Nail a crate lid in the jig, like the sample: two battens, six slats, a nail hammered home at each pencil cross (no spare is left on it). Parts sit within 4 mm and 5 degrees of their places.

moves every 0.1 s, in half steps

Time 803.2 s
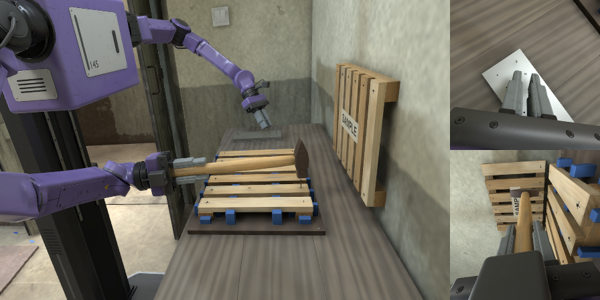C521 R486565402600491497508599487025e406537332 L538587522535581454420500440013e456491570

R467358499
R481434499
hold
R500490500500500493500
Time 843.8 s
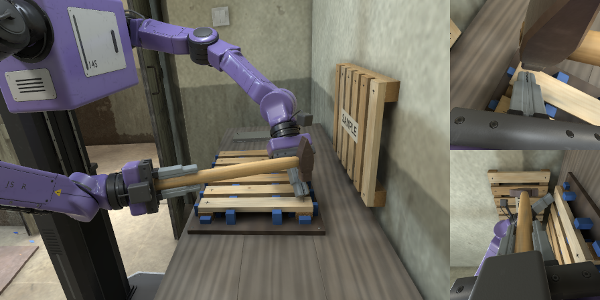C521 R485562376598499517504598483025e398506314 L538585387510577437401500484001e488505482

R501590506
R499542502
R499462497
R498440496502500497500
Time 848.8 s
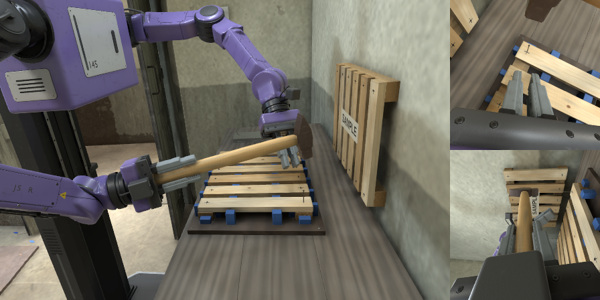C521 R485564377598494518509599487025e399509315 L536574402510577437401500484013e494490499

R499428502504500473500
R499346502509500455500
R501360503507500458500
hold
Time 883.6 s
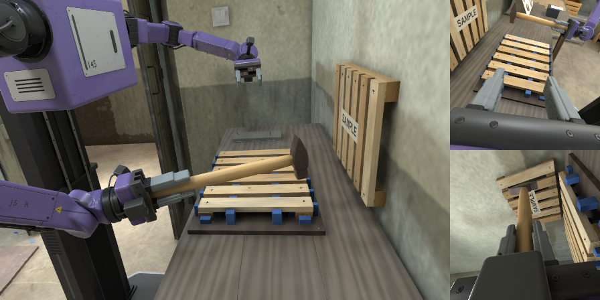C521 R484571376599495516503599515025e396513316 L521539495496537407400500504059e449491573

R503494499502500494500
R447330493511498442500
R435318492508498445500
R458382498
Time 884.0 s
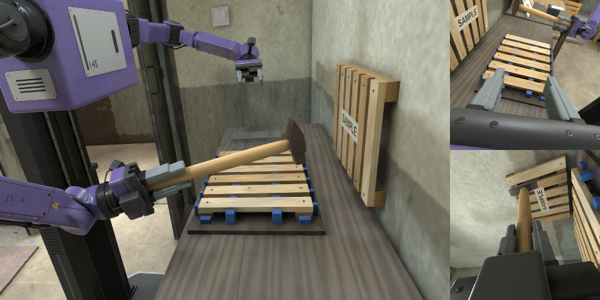C521 R479557375596478516519597518025e396510315 L522539495496537407400500505059e449491573

hold
hold
hold
hold
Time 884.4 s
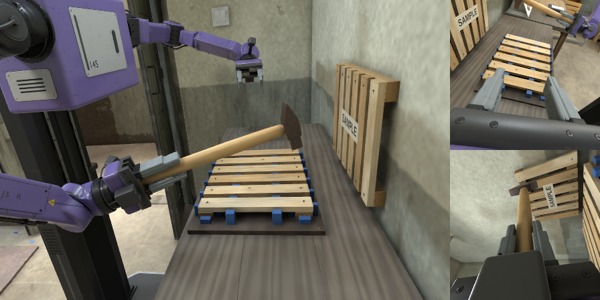C521 R479554375596476517521596518025e396508315 L522539495496537407400500504059e449491573

hold
hold
hold
R468518512498500506500
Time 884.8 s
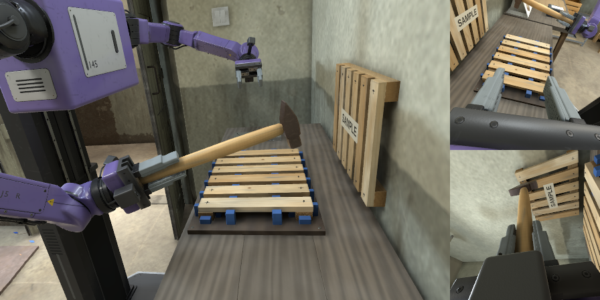C521 R478554375596475517522596518025e396508315 L522539495496537407400500504059e449491573

R434540523496498517500
R403558533494496527500
R396566536492494529500e473496501
R414580531494496523500
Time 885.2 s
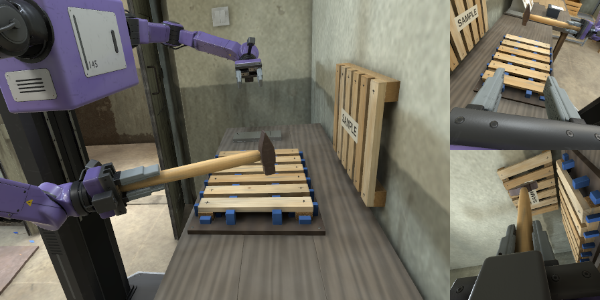C521 R464563380598492519505599515025e393506315 L522539495496537407400500505059e449491573

R439590522497496515500
R467576514
R484550506
R493524503
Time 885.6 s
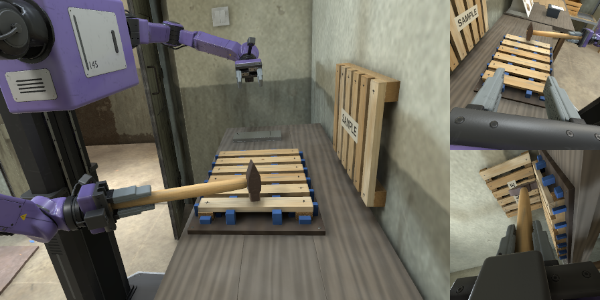C521 R459575382598498521499599514025e391512317 L522539495496537407400500504059e449491573

R497510501499502502510
R499502502500502500505
hold
R500500500500500500500
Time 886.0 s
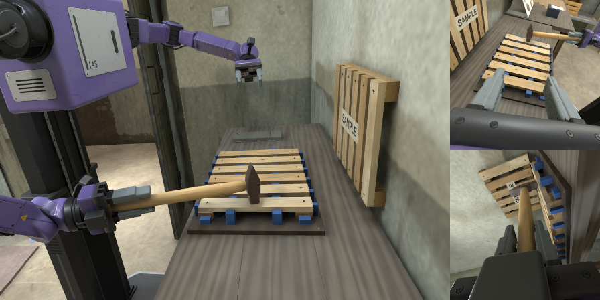C521 R458576382598499520498599514030e391513317 L522539495496537407400500504059e449491573

R501500498
R505500496489500498500
R509500497479502495500
R515502496470504494500
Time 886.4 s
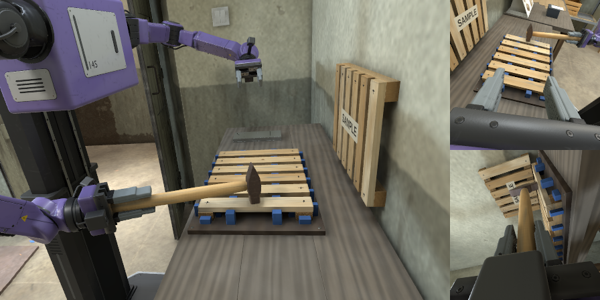C521 R459576382598499520500600508030e391513317 L522539495496537407400500504059e449491573

R518502495466506494500
R516500494466506494500
R516500494466506494500
R511500495476504496500
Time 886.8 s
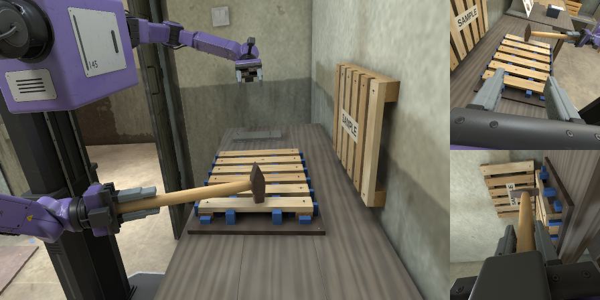C521 R462576381599499517503599489030e392514317 L522539495496537407400500505059e449491573

hold
hold
R502500501497500501500
hold
R502500501500500500470
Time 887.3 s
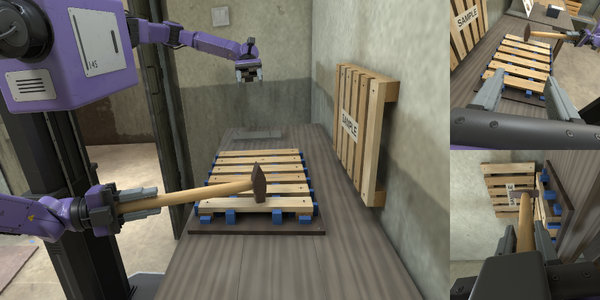C521 R462576381599499516503599485030e392514317 L522539495496537407400500504059e449491573

R501500498500500500500
hold
R500498500
hold
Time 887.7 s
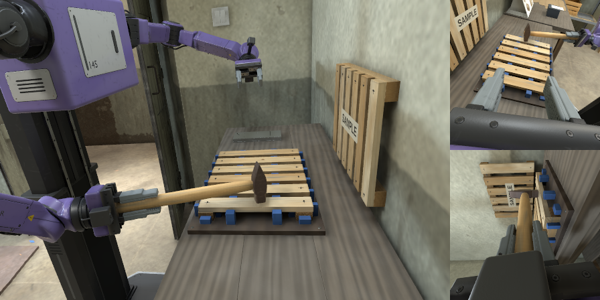C521 R462576381599500516503599485025e392514317 L522539495496537407400500504059e449491573

hold
R500480500
R500446500
R500430500
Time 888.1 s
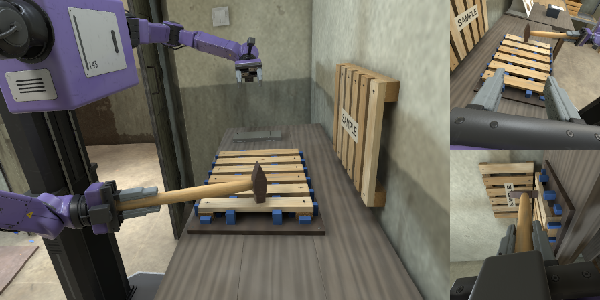C521 R462574381599502516500599484025e392512316 L522539495496537407400500504059e449491573

R502440501
R502464501
hold
R500492500
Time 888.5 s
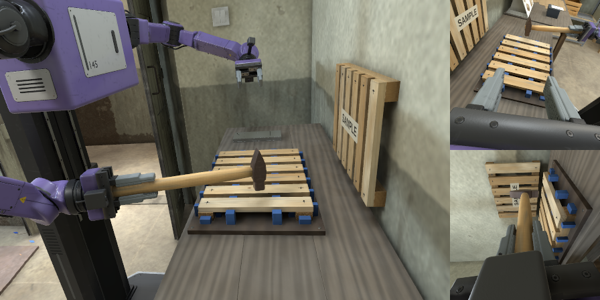C521 R462567381599502516501599484025e392506315 L522539495496537407400500504059e449491573

hold
hold
R531474490504500481500
R563450478508498467500
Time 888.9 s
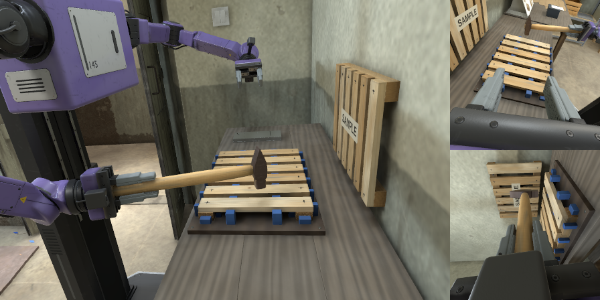C521 R464565380599499516504599485025e392506315 L522539495496537407400500505059e449491573

R592428468512498455500
R596424466513498453500
R571442474509498465500
R548488487505500486500
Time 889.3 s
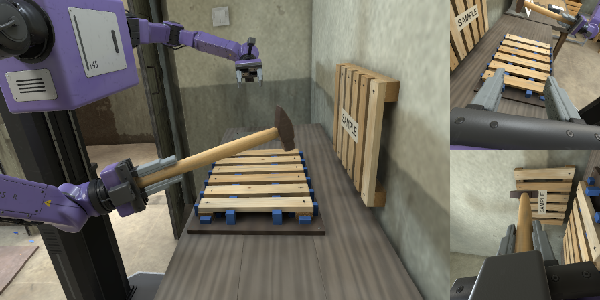C521 R478555375596477517524597491025e395508315 L522539495496537407400500504059e449491573

R560634507496500538500e516560518
R574742519488502574500e528598536
R532614510495500533500e508548517
R467400495506500463500e485466487
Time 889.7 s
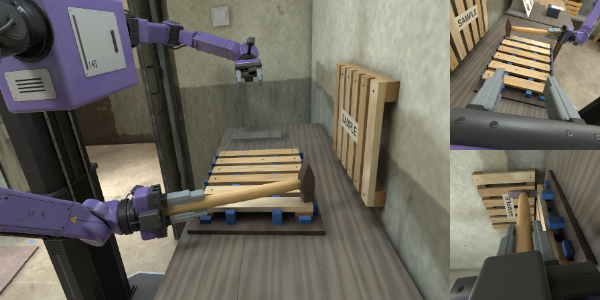C521 R486577377599498517504599488025e399518319 L522539495496537407400500504059e449491573

R433318488511498445500e471422471
R456364494509500455500e480448479
R519574508498500518500e507536512
R568720515488500567500e529584532
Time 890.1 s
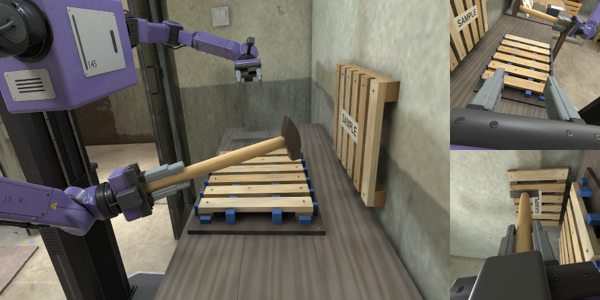C521 R481565376598487517515598489025e396510316 L521539495496537407400500504059e449491573

R537608506496500531500e513542513
R469398496506500463500e487464487
R434318491509500444500e474424470
R453364497506498456500e482448480
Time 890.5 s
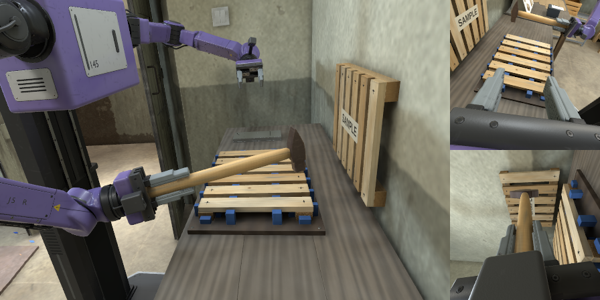C521 R480559375597482516520598490025e396511316 L522539495496537407400500505059e449491573

R520574509498500518500e507538512
R570720514490500568500e527584531
R540608505496500531500e513542513
R470400494506500463500e489462485
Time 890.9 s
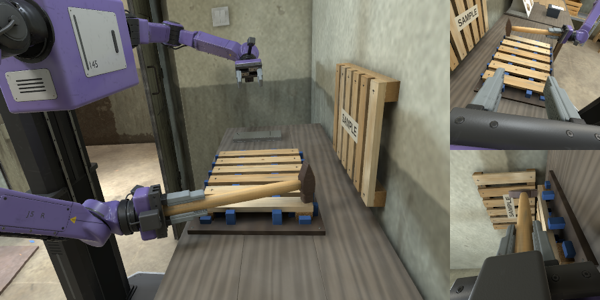C521 R486577376599498517504599488025e398518319 L522539495496537407400500504059e449491573

R431318492509500444500e474422470
R453364497506500456500e484450482
R520576509498500518500e507538512
R572722515490500568500e529586532
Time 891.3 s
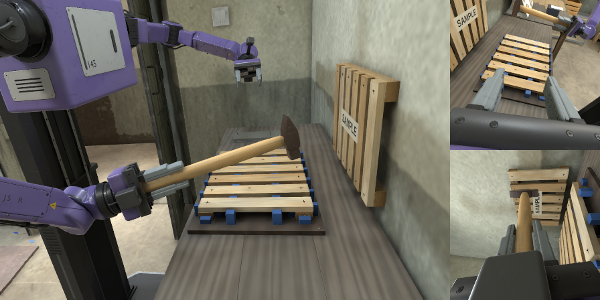C521 R481564376598487517515598489025e396510316 L521539496496537407400500504059e449491573

R540610505496500531500e509540511
R470398494506498463500e486462485
R434316491509500444500
R447338496507498447500
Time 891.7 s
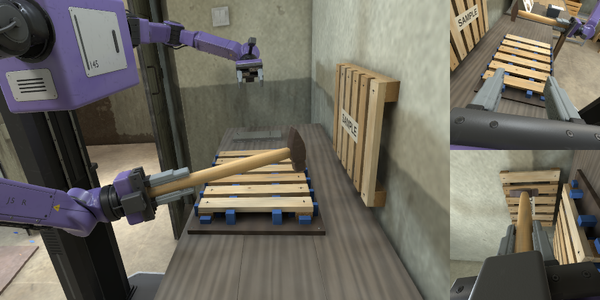C521 R480559375597482517520597490025e396511316 L522539495496537407400500505059e449491573

hold
hold
R501490498502500494500
hold
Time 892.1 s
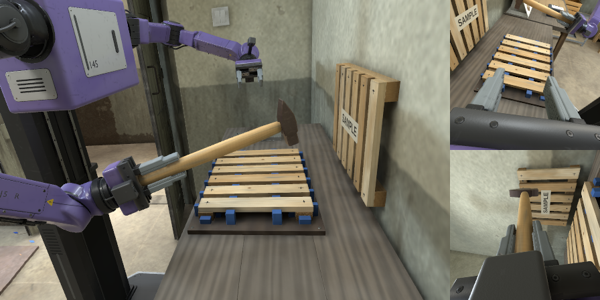C521 R479554375596476517526596491025e395508315 L522539495496537407400500504059e449491573

R497494501
hold
hold
R489510538497492501500
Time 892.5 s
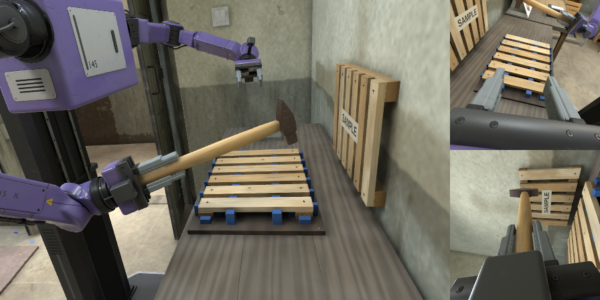C521 R478554375596476517526596492025e395508315 L522539495496537407400500504059e449491573

R477522576494484508500
R463532611493476514500
R458534622492474516500
R456536625492472516500
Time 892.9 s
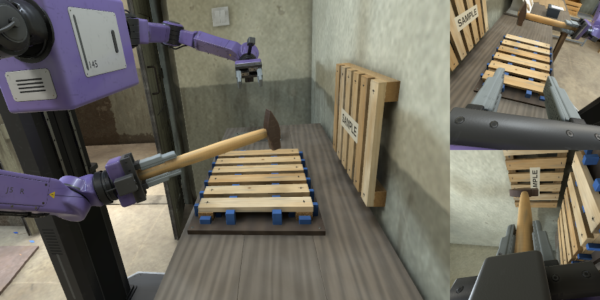C521 R473559391595487529517598490025e395512316 L522539495496537407400500504059e449491573

R457538620492472516500
R461546607493476514500e501550520
R468556590494480513500e499552523
R478566560e500554524
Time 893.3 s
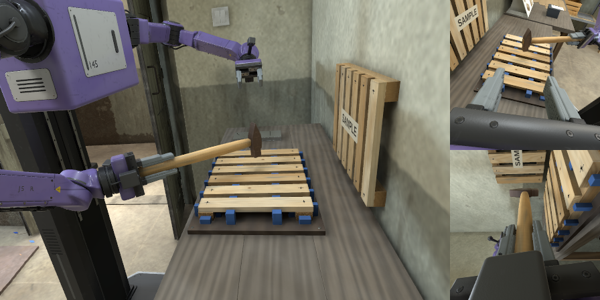C521 R467568407591499542508599486025e396519319 L522539495496537407400500504059e449491573

R487568533502492501500e502550526
R497550508517496504500
R503526492530498509500
R507506486540500515500
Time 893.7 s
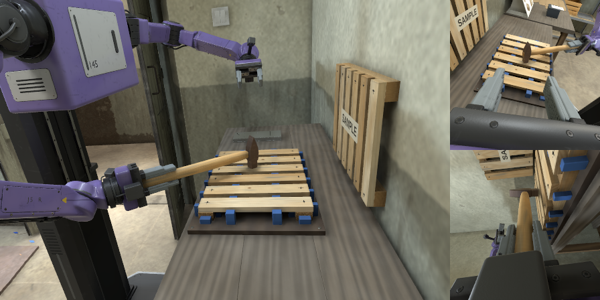C521 R467575409590500544503600495025e396524322 L522539495496537407400500504059e449491573

R508498484546500517500
R510496482548500518500
R508496481549500517500
R509498480549500517500
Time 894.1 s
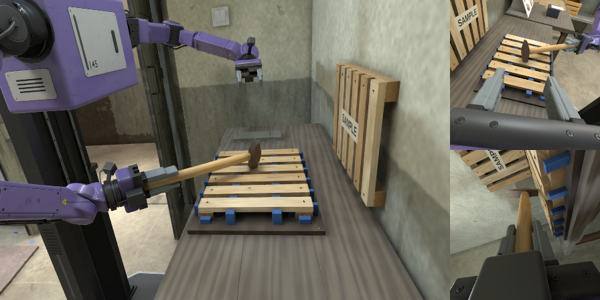C521 R468575406590500544491598520025e397523321 L522539495496537407400500504059e449491573

R508500481549500517500
R508500481551500518500
R507502483551500518500
R508504484551500518500
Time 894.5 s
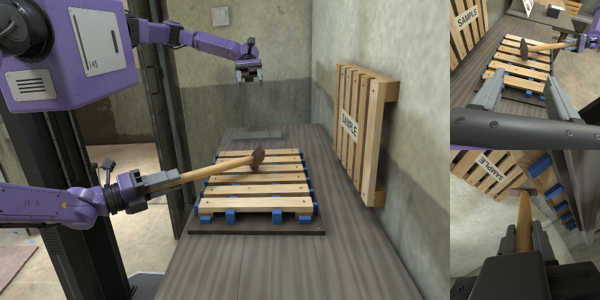C521 R469576403590499544480587544025e397522320 L522539495496537407400500504059e449491573

R508506484548500518500
R508508484547500520500
R507508483547500520500
R506512485546502522500
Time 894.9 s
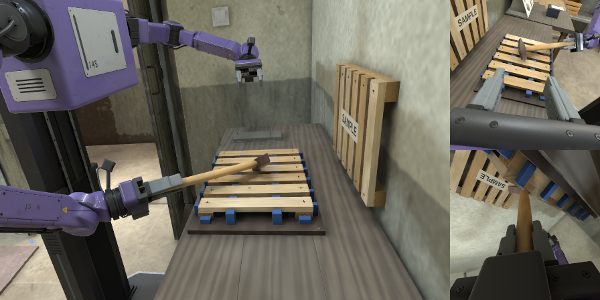C521 R471577401590497544470570565025e398521320 L522539495496537407400500504059e449491573

R506514485546502522500
R506516487545502523500
R506516487546502524500
R505518489546502524500e494502501
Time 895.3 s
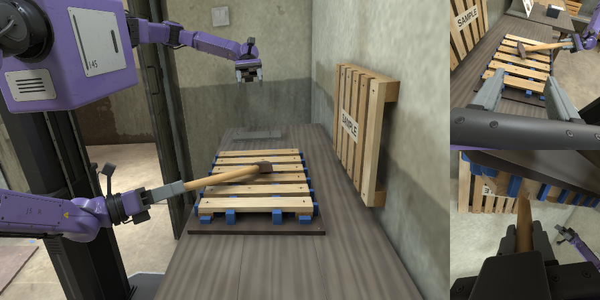C521 R472579399590497543464547580025e398522320 L522539495496537407400500504059e449491573

R505518489546500524500e494504501
R504520491545500523500
R505518493543500522500
R503514495530500516500
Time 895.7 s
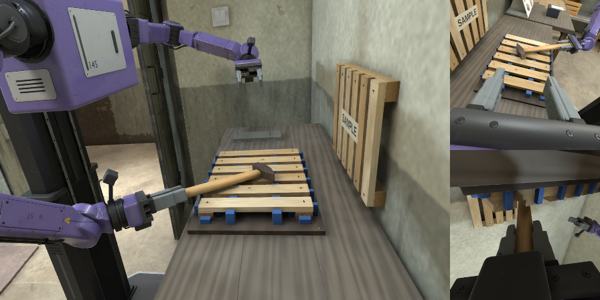C521 R472582397591497542460521589025e398523321 L522539495496537407400500504059e449491573

R501508498517498511521
hold
R500502500
hold
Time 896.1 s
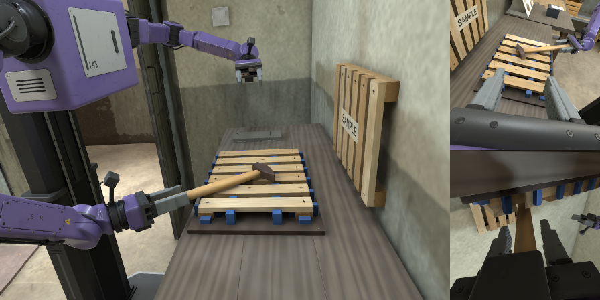C521 R472583397591498542458515590046e398523321 L522539495496537407400500504059e449491573

hold
hold
R491454496
R484412492500500500504
R486386495496496499500
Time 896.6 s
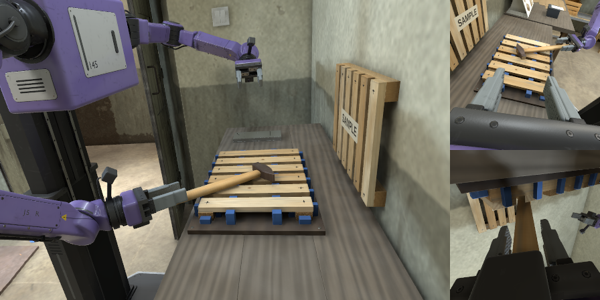C521 R471578397590499543458515589050e397519319 L522539495496537407400500504059e449491573

R498392503491492496500
R510422510480486491500
R517454514471478485500
R520478516464474482500
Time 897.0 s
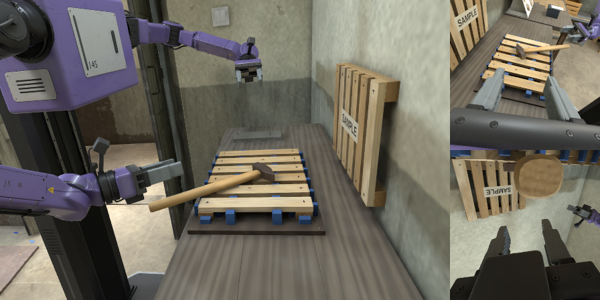C521 R472564397588500548453524585050e396508315 L522539495496537407400500504059e449491573

R522492517460472480500
R524498519460472480500
R525502517460472480500
R526504518459470482500
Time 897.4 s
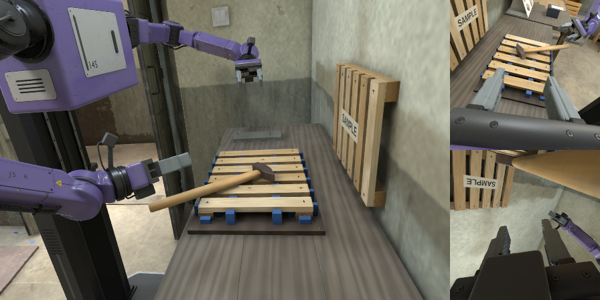C521 R475563400579503561445546570050e398506314 L522539495496537407400500504059e449491573

R526504518459470482500
R526502518459470482500
R525504517459472482500
R525504517459472482500
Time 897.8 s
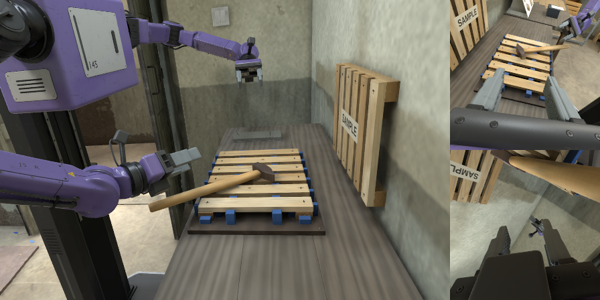C521 R480564403569510571441565548050e400505314 L522539495496537407400500504059e449491573

R526504515459472482500
R526504515459472482500
R526504515459472482500
R525506517459472482500
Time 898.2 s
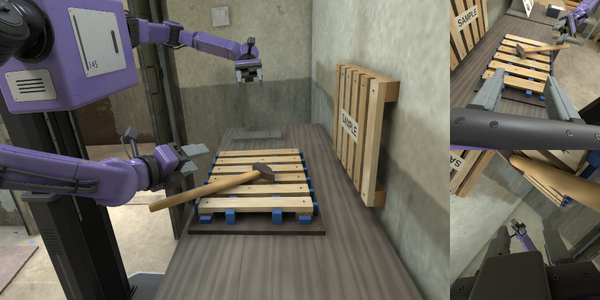C521 R484565406559520578443579523050e403505314 L522539495496537407400500504059e449491573

R526504515459472482500
R526506515459472482500
R527506514459472482500
R527506514459470482500
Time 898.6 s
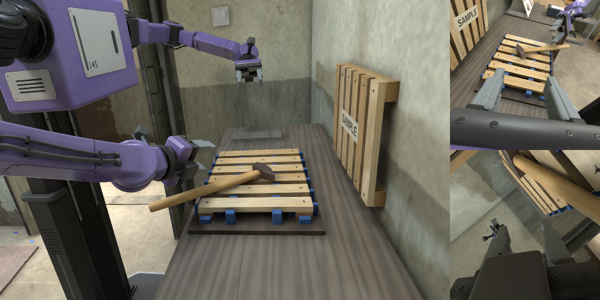C521 R488565408549532581450587496050e410503314 L522539495496537407400500504059e449491573

R527506511459470482500
R527504511459470482500
R528506509457472481500
R528506509457472481500
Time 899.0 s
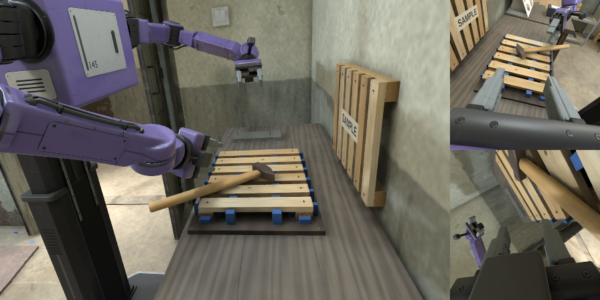C521 R492566411540545580462587470050e422496315 L522539495496537407400500504059e449491573

R528506509457472481500
R528506509459472482500
R529506508459472482500
R529504508459472482500
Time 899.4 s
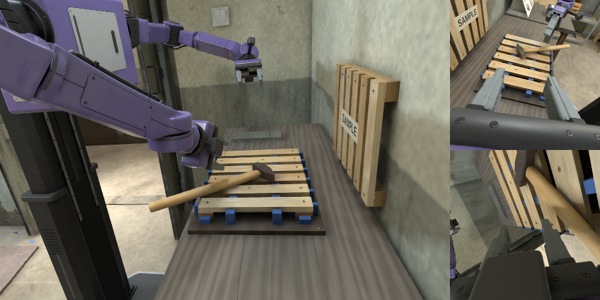C521 R496567412534558574477581446050e436485319 L522539495496537407400500504059e449491573

R530504506457472481500
R530504506457470481500
R530504506457470481500
R529504508459472482500
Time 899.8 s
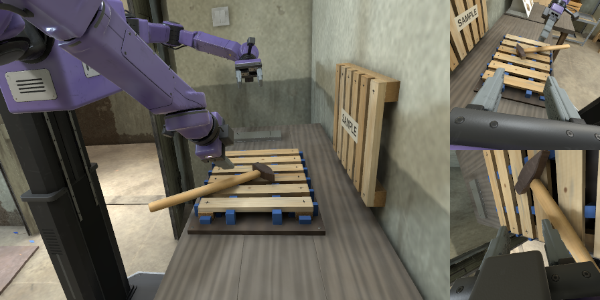C521 R501568413530571564495568427050e448471330 L522539495496537407400500504059e449491573

R529504508459472482500
R529504508459472482500
R532504507459472482500
R530504506459472482500
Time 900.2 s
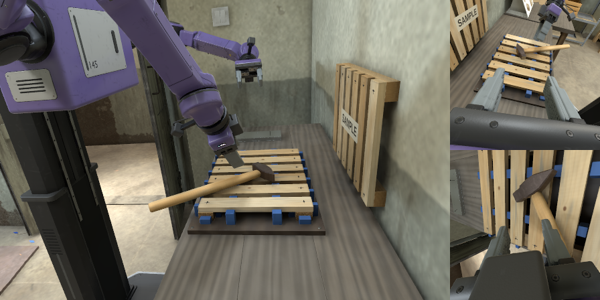C521 R505569415528581552513550415050e457459346 L522539495496537407400500504059e449491573

R530504506459472482500
R527502506459472482500
R525504505459472482500
R527510506461474483500
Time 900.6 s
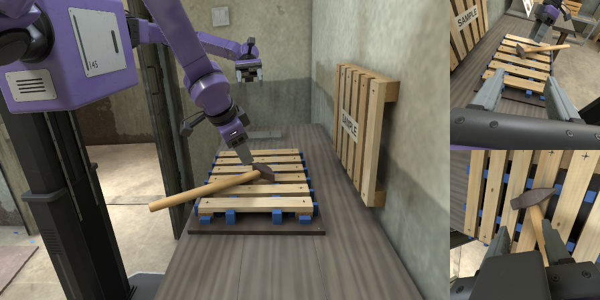C521 R510570415529588538531528409050e462450365 L522539495496537407400500505059e449491573

R530516506465476484500
R523516506476484489500
hold
hold
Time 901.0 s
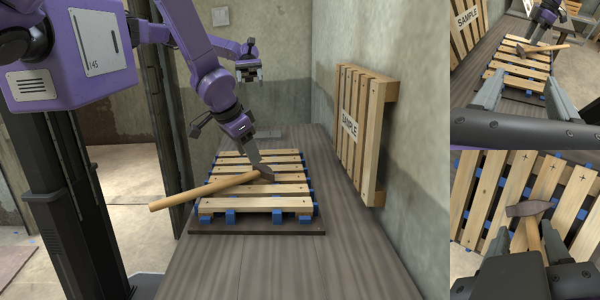C521 R514572417532591527542512410050e463448379 L522539495496537407400500504059e449491573

hold
hold
hold
hold
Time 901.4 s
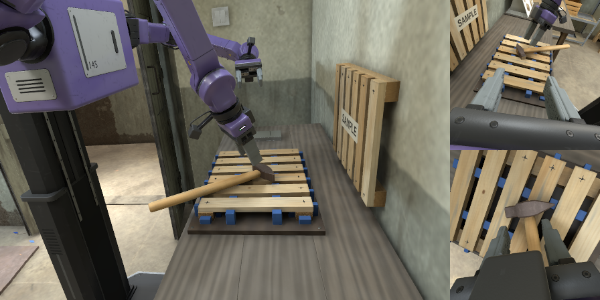C521 R514572416533591527542511410050e463448380 L522539495496537407400500504059e449491573

hold
hold
R498502499
hold
hold
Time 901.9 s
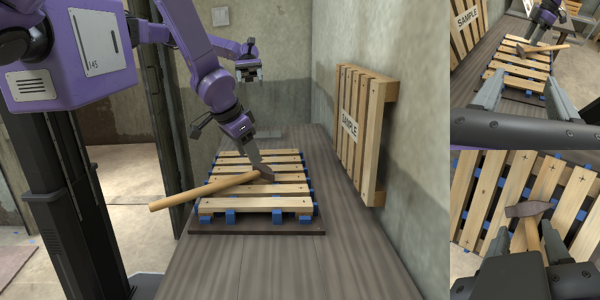C521 R514572416533591527542511410050e463448380 L522539495496537407400500504059e449491573

hold
R506530499500500500488
R509558497500502500500
R509576497
R507572497
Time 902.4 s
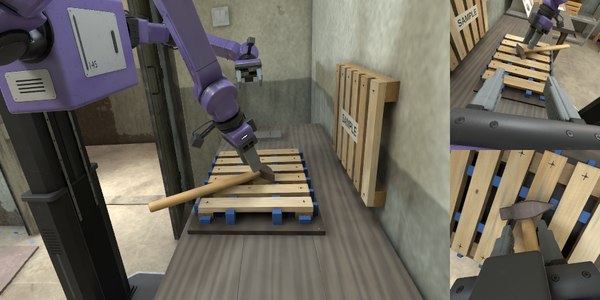C521 R515579416533591527542511410038e467453381 L522539495496537407400500504059e449491573

R502548501
R499526502
hold
R498502499
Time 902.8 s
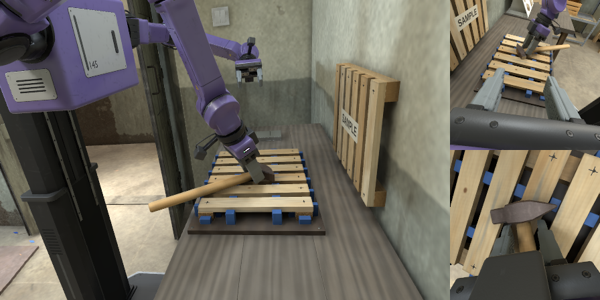C521 R515585416533591526541511410038e469458382 L522539495496537407400500504059e449491573

hold
R501500498500500500462
R500500500
hold
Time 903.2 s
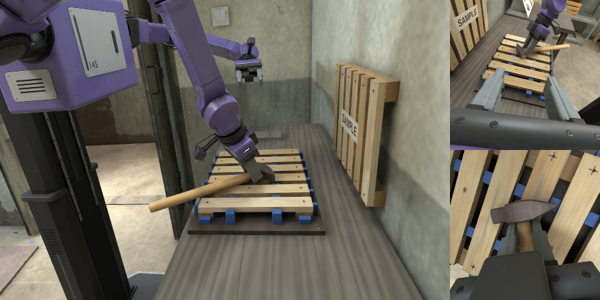C521 R515585416533591526542511410024e469458382 L522539495496537407400500504059e449491573

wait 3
R500484500
R501468496
R506450480500504500500
R510444456500508500500
